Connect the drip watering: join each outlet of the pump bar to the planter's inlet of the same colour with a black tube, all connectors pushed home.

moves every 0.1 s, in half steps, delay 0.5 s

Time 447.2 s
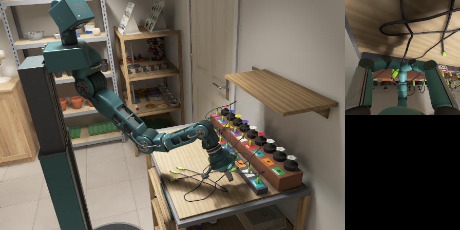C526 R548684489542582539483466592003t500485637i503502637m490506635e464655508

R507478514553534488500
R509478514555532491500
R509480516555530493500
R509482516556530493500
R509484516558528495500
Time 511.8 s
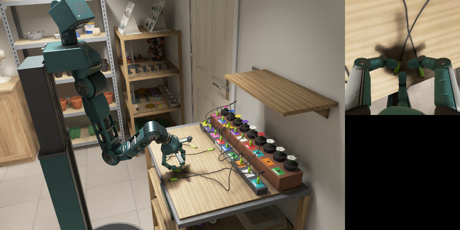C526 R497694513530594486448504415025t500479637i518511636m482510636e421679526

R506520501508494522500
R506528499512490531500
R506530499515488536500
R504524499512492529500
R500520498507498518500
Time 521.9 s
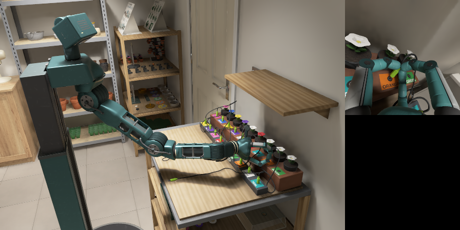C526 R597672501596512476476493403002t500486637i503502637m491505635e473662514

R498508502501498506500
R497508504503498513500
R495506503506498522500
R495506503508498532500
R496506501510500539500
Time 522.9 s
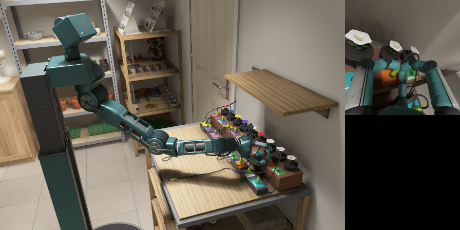C526 R596674501593528478479493403002t500486637i503502637m491505635e475659514

hold
hold
hold
R498520500t500510494i487493490m509495493
R498526500t500515489i481489481m516491486
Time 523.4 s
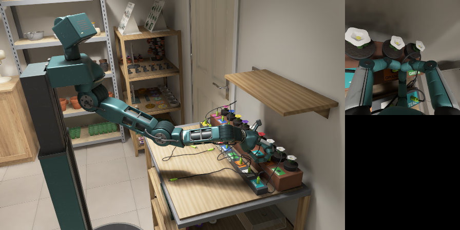C526 R596674501581555480480494402002t500486637i503502637m491505635e482648512

R498534500t500519485i476486474m521488480
R498542502m521488479
R498548502t500519485
R498552502
R498546502
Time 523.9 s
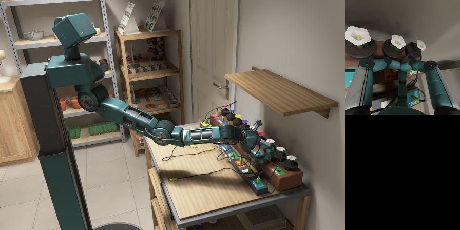C526 R596675501581556480480494402002t500486637i503502637m491505635e482647512

hold
hold
hold
R498538502
R500528500
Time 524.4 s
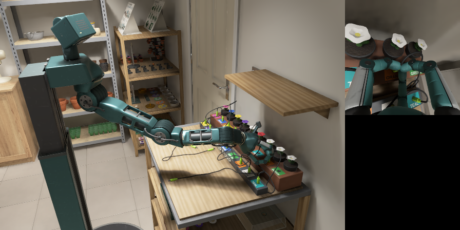C526 R596677501582554480480494402000t500487636i502501635m492505635e482647512

R500514500501500506500
R500500500
R502492500
R500490500t500515488i479488478m519489481
R500490498t500513490i481489481m517490484
R500490498t500511492i484491486m514492488
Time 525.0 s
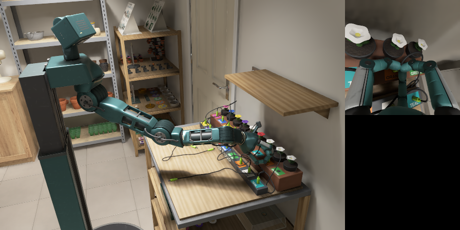C526 R595677501581556480480494402000t500487636i502501635m492505635e482647512

Rt500509494i487493489m511494491
Rt500507496i490494492m508495494
Rt500506497i492496494m506496495
Rt500502497i498499496m502499496
Rt500495499i509505499m495503499
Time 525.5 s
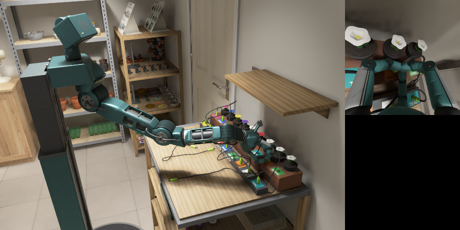C526 R596676501579557480480494402000t500490636i501500636m492504636e482647512

Rt500490500i517510500m490506500
Rt500490501i518510500
Rt500493500i514508501
Rt500498499i505503500
hold
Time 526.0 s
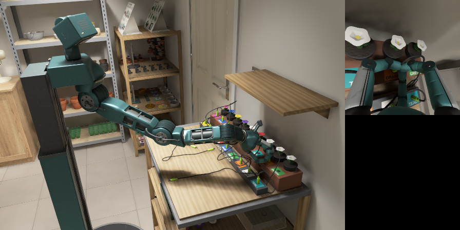C526 R596675501580557480480494402000t500488637i501501636m491505636e482647512

Rt500501500
R498502502
R496500501
R491498504
R482496507
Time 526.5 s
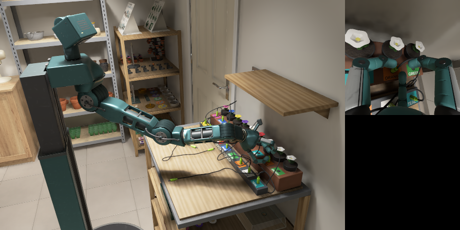C526 R596674501580557480480494402027t500478636i519511636m482510636e482646512

R471492512
R462484517
R455478520
R455474521
R466478518
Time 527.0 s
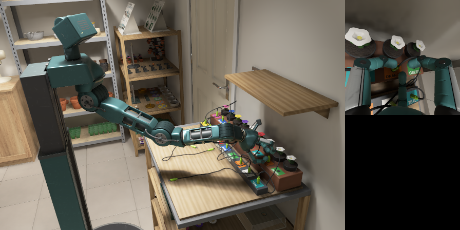C526 R594674501580557480480494402026t500479637i519511636m482510637e482648512

R478486510
R489494504
R498498502
hold
hold
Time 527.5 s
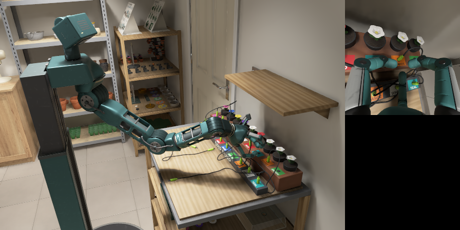C526 R584669505580557480480494402026t500479636i519511636m482511637e475659515

R499496504492496498500
R495494505480492496500
R490490510467484493500
R487484516457478491500
R484480519449474490500
R482482521445472491500
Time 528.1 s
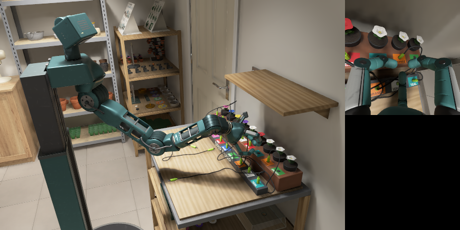C526 R581667507580557480480494402026t500479636i519511636m482511637e474661515

R482482521443472490500
R481482523444472493500
R479484522444472493500
R479484522444470495500
R479486524444470497500
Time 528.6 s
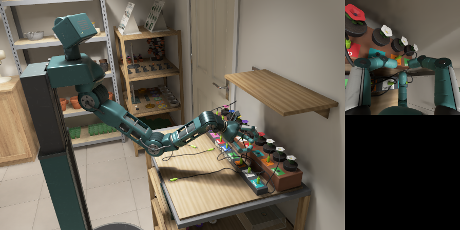C526 R579664510587544477494463407026t500479636i519511636m482511637e472665518

R479486524444470497500
R479490524444472497500
R480490527445472497500
R478492526445470501500
R476496528444470503500
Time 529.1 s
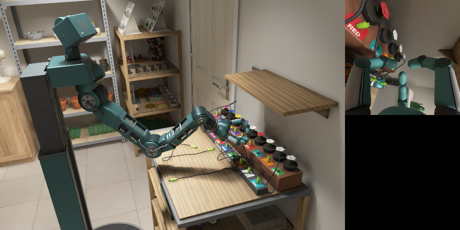C526 R573659516595526484512421440026t500479636i519511636m482511637e469669522

R476496528444470503500
R478496528444468503500
R476498528446468505500
R476502528447468510500
R476504530447468512500
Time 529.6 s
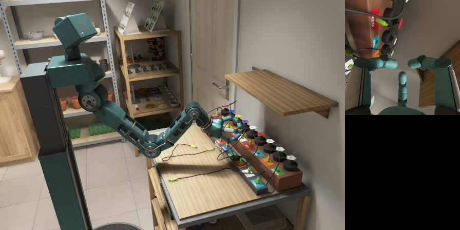C526 R568655523598520500520402493026t500479636i519511636m482511637e466672526

R474504529447468512500
R473508531448466514500
R473512531448466516500
R473516531449466518500
R473518533452464523500
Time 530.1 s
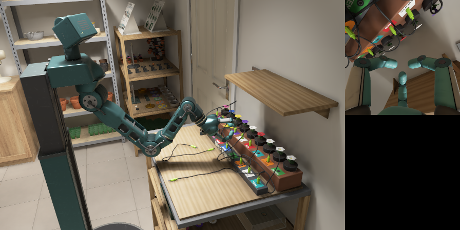C526 R561655531594529517518414548026t500479636i519511636m482511637e466673531

R475524534454464527500
R475532534455466530500
R476538536458466534500
R476544536462468537500
R478554536465470542500
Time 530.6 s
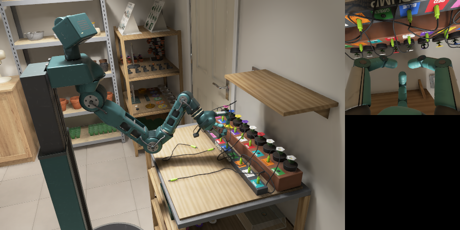C526 R553659540582552525505450586026t500479636i519511636m482511637e466672537

R480564539468472547500
R480568537472474547500
R479566533477478544500
R481548523483484533500
R485530513487490522500
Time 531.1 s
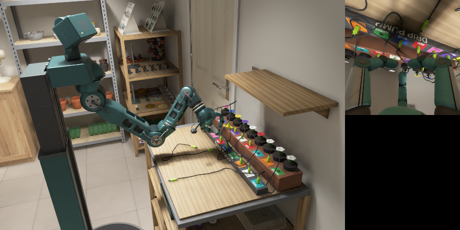C526 R545669549553582520484486598026t500479636i519511636m482511637e469668545

R493514507
hold
R500500500500500500500
hold
hold
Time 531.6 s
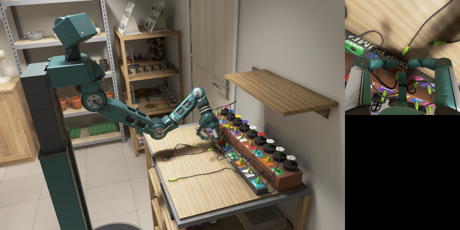C526 R539686557513599505465499594026t500479636i519511636m482511637e471663553

R498508498500500502500
R495520497499498504500
R489536496498498508500
R487544493498498510500
R487544493496498507500
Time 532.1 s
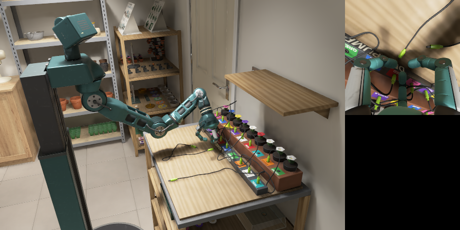C526 R538688558508600503463501593026t500479636i519511636m482511637e472662554

R489540496497498505500
R494530499
R498522500
R500514500
R500510500
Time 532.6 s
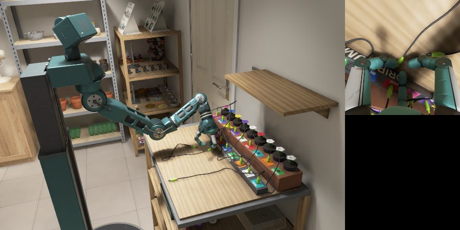C526 R535696557502600501461500592026t500479636i519511636m482511637e470664553

hold
hold
Rt500504500i496498500m504498500
hold
Rt500504500
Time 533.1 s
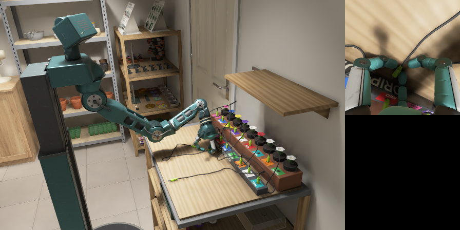C526 R534702557501600500461500592026t500479636i519511636m482510636e468667552

Rt500504500i496498500m504498500
Ri496498501m504498501
Rt500503501
Rt500499500i496498500m500500501
Rt500498500i496498500
Ri496497500
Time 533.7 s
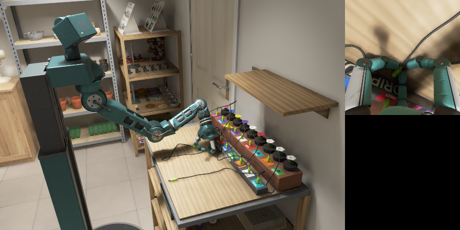C526 R534702557501600500461500592020t500482636i516509636m484509636e468667552

Ri496498500
Ri496498500
Ri496498500
Ri496498500
Ri496498500
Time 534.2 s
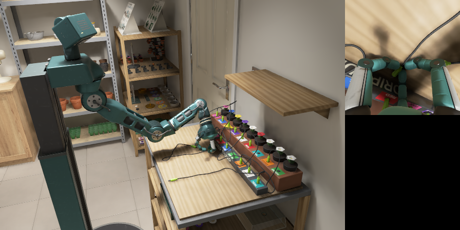C526 R534702557501600500461500592014t500484636i512507636m486508637e468667552

Ri496498500
Ri496498500
Ri496498500
Rt500501500i498499500m501500500
Rt500503499i497498498m504498498
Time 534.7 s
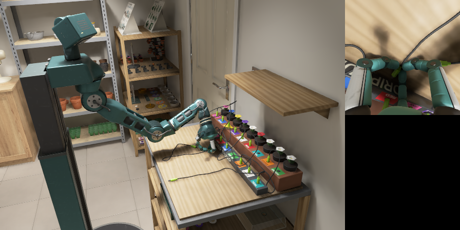C526 R534702557501600500461500592011t500483636i507504636m486508637e468667552

Rt500506497i494497495m507496495
Rt500508496i492495493m509495494
hold
hold
hold
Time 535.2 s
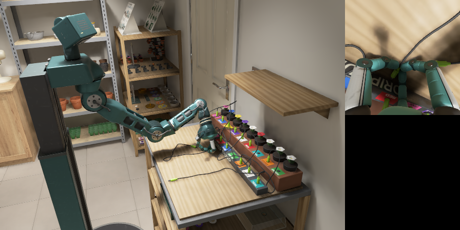C526 R534702557501600500461500592009t500483636i503502637m486508637e468667552

R500500500
R498496500
R494484499503500496500t500505497i493496495m504498498
R491470496504498493500t500504498i494497496m503498499
R486460491509496487500
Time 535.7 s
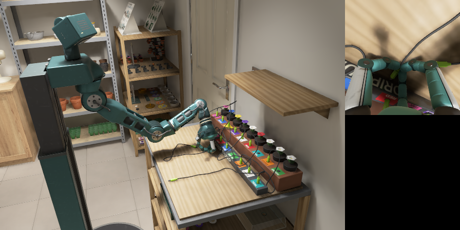C526 R534702557501600500461500592003t500485635i503502635m490506634e468667552

R483454484515492485500t500505498
R485450473524482484500
R489448463529472486500i493496495m504498497
R497446454536472485500t500506496i492496494m505497496
R505446454540482482500t500507496i491495493m506497496
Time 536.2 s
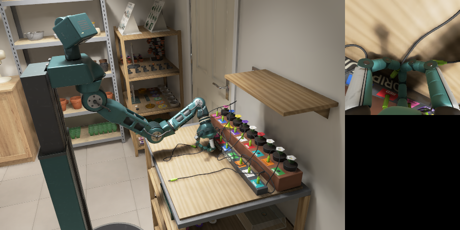C526 R533699556503600502460500592003t500485636i503502636m490506634e467668552

R510450461547498481500m506496496
R515456468552512484500t500505497i493496495m504498498
R517464475553524490500
R516470481552532496500
R515478485553536501500
